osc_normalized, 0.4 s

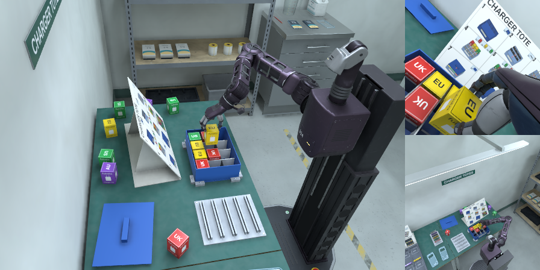R 450 -178 164, 2 0 -100, 100 0 2, 46, tips 13 10 105, 20 68 105, 5 68 105, -8 35 47, -18 35 43. Base. Camera 737 810 998, -19 -74 -65, -98 20 6

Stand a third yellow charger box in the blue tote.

[-0.007, 0.000, -0.108, -0.015, 0.007, 0.013, 0.23, 0.000, 0.000, 0.000, 0.000, 0.000, 0.000, 0.000, 0.000, 0.000, 0.000, 0.000, 0.000, 0.000, 0.000, 0.000, 0.000, 0.000, 0.000]
